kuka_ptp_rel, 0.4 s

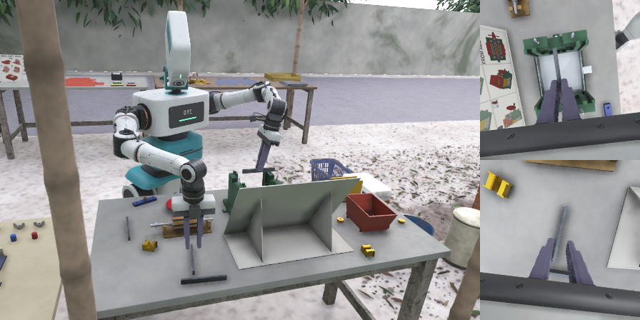R joints 90 36 -93 47 -88 88 -135, 611 -371 70, 0 0 -100, 57 82 0, 25. L joints 111 15 -107 64 125 -86 104, 532 55 191, -11 -17 -98, -85 52 0, 7. Torso joints 292. Base. Camera 1319 -993 748, -60 71 -37, 75 66 5

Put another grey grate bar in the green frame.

R: PTP_REL {A1 -3.47, A2 0.74, A3 -0.36, A4 1.86, A5 -0.60, A6 -3.69, A7 4.47}
L: PTP_REL {A1 -1.69, A2 -0.94, A3 -1.71, A4 4.29, A5 -3.87, A6 4.01, A7 3.87}
L: GRIP(0.2)
